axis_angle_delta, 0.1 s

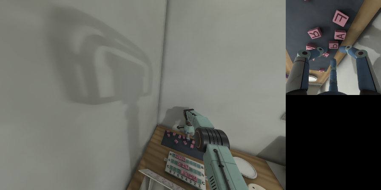R 629 -255 42, -4 -22 -97, 75 -66 11, 38, tips 0 -27 147, 23 13 146, -24 13 147. Base. Camera 65 203 742, 90 -7 -44, -7 -100 0

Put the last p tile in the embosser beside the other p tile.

position: 0.0 0.0 -0.4; rotation: -0.37 -0.92 0.15 0.1; gripper: 3.8; thumb: 0.0 0.0 0.0; index: 0.0 0.0 0.0; middle: 0.0 0.0 0.0
